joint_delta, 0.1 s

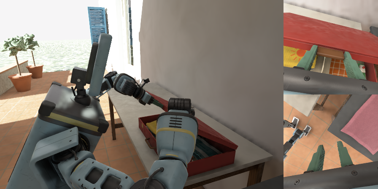R joints 133 64 -77 116 106 -109 8, 428 -319 1041, 1 0 -100, 73 -68 1, 30. L joints 141 35 -89 125 55 -89 89, 545 111 1095, 83 -1 -56, -1 -100 0, 60. Torso joints 363. Base. Camera 137 -797 1480, 30 90 -31, 94 -33 -3

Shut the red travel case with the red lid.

L490502497517491495516493 B500500500
